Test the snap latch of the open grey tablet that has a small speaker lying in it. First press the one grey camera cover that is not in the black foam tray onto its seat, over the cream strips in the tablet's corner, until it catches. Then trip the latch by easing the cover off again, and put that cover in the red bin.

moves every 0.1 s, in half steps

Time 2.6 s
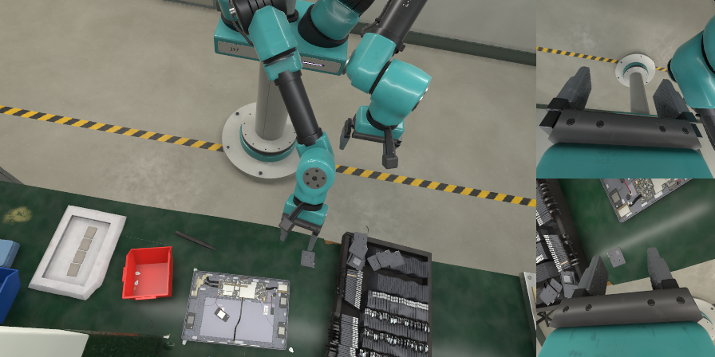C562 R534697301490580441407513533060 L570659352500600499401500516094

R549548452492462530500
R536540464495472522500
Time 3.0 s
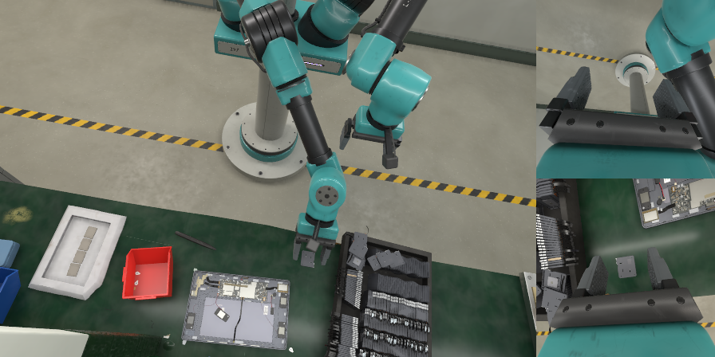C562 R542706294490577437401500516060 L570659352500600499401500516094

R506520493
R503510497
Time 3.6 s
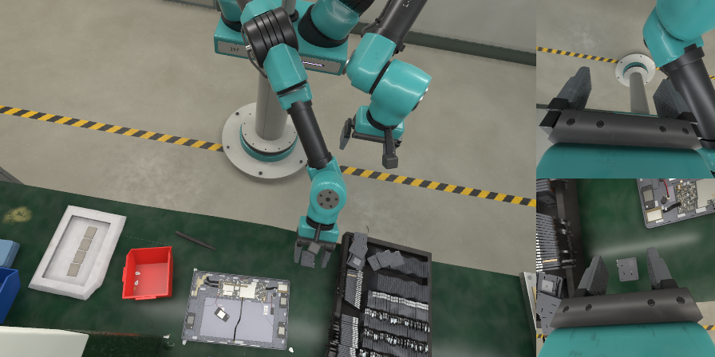C562 R542708294490577436401500516054 L570659352500600499401500516094

R504518498
R504522500
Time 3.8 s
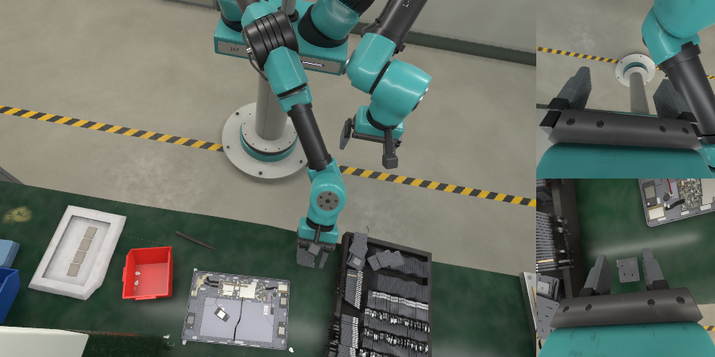C562 R543710293490577437401500516046 L570659352500600499401500516094

R503522501
R500518500
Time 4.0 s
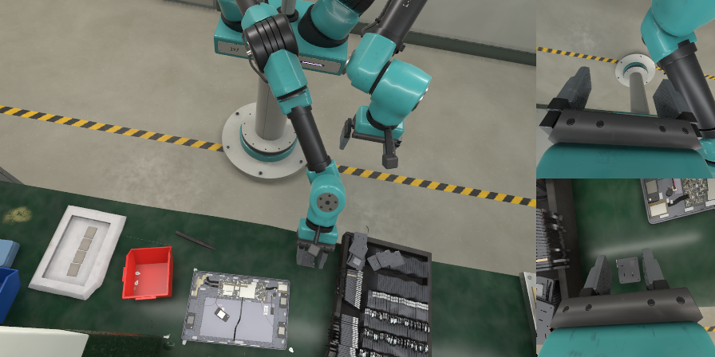C562 R543713293490577437401500516046 L570659352500600499401500516094

R500518500
R500516500
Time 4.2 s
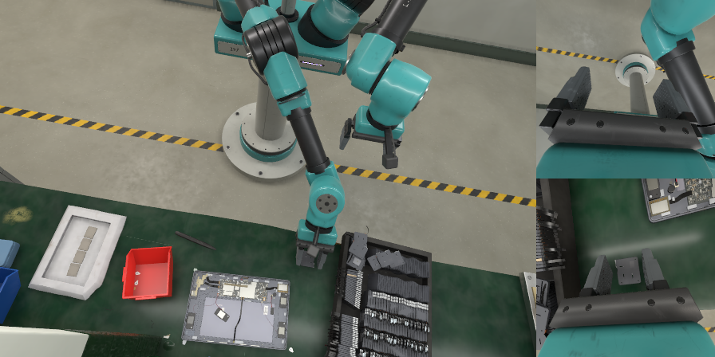C562 R543715293490577437401500516046 L570659352500600499401500516094

R500512500
R500506500
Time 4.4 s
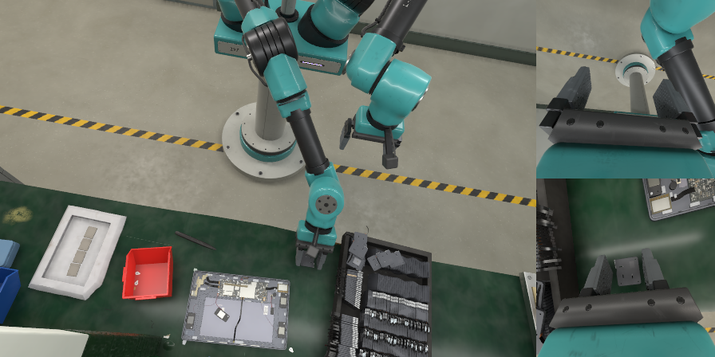C562 R543716293490577436401500516046 L570659352500600499401500516094

R500504500
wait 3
R500502500500500500486
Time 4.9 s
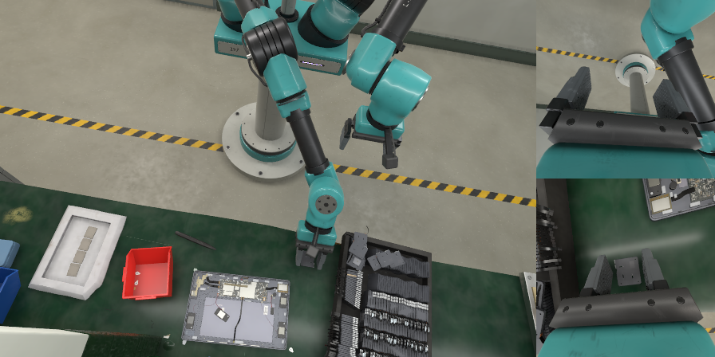C562 R543716293490576436401500516046 L570659352500600499401500516094

hold
hold
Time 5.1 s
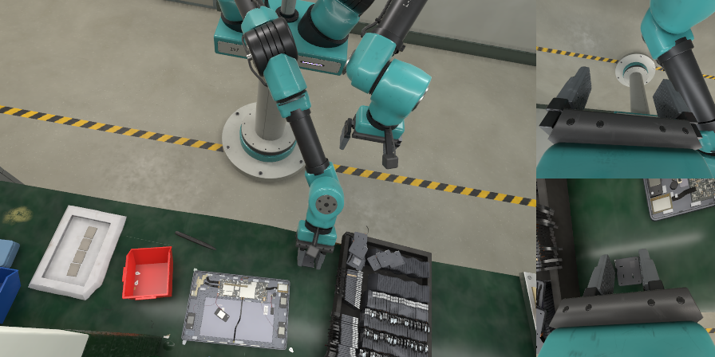C562 R543716293490576436401500516036 L570659352500600499401500516094

hold
R496500500
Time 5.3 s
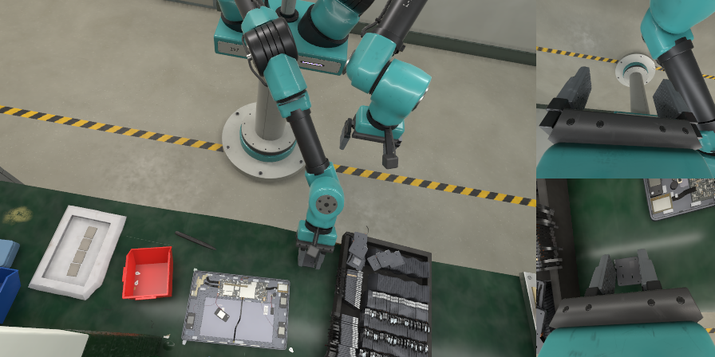C562 R543716293490576436401500516035 L570659352500600499401500516094

R489494500502504499495
R476486504504512498500
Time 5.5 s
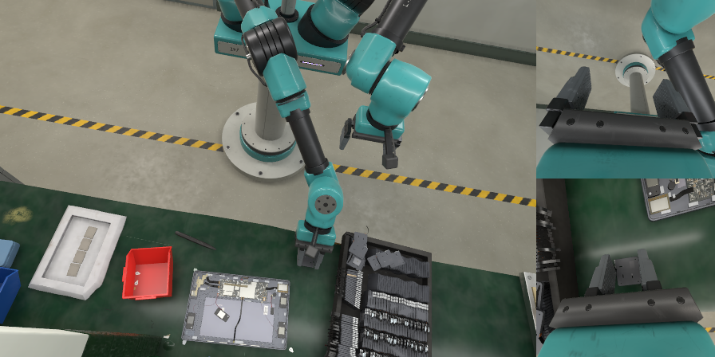C562 R542715294489577437401500517035 L570659352500600499401500516094

R448482512509534496500
R421484520513556494500
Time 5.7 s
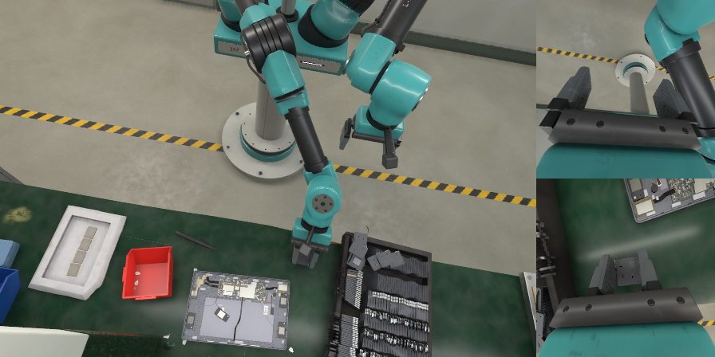C562 R537713295484579441404501528035 L570659352500600499401500516094

R402486526513572494500
R393492530510578498500
